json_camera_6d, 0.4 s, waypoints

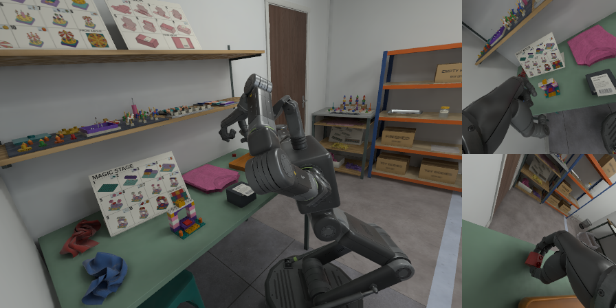R 214 -27 1839, 9 94 34, 86 -25 45, 26, tips 15 25 124, 24 66 125, 6 66 125, -10 40 61, -21 40 55. L 16 -39 827, 10 94 34, 90 6 -42, 28, tips 16 -17 106, 16 -77 107, 6 -44 74, -10 -40 66, -21 -39 60. Base. Camera 648, -9 -94 -34
{"right": {"position": [0.214, -0.027, 1.839], "rotation": [-0.504, -0.251, 0.827, 0.859, -0.247, 0.448], "gripper": 0.026, "thumb": [0.015, 0.025, 0.124], "index": [0.024, 0.066, 0.125], "middle": [0.006, 0.066, 0.125], "ring": [-0.010, 0.040, 0.061], "little": [-0.021, 0.040, 0.055]}, "left": {"position": [0.016, -0.039, 0.827], "rotation": [0.415, -0.345, 0.842, 0.905, 0.060, -0.421], "gripper": 0.028, "thumb": [0.016, -0.017, 0.106], "index": [0.016, -0.077, 0.107], "middle": [0.006, -0.044, 0.074], "ring": [-0.010, -0.040, 0.066], "little": [-0.021, -0.039, 0.060]}, "base": [0.000, 0.000, 0.000]}

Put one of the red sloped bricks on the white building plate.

{"right": {"position": [0.187, -0.090, 1.784], "rotation": [-0.676, -0.191, 0.711, 0.731, -0.295, 0.616], "gripper": 0.011, "thumb": [0.017, 0.051, 0.116], "index": [0.022, 0.054, 0.122], "middle": [0.006, 0.054, 0.120], "ring": [-0.010, 0.041, 0.057], "little": [-0.021, 0.041, 0.051]}, "left": {"position": [0.016, -0.039, 0.826], "rotation": [0.407, -0.348, 0.845, 0.909, 0.060, -0.413], "gripper": 0.027, "thumb": [0.016, -0.017, 0.106], "index": [0.016, -0.077, 0.107], "middle": [0.006, -0.044, 0.074], "ring": [-0.010, -0.040, 0.066], "little": [-0.021, -0.039, 0.060]}, "base": [0.000, 0.000, 0.000]}
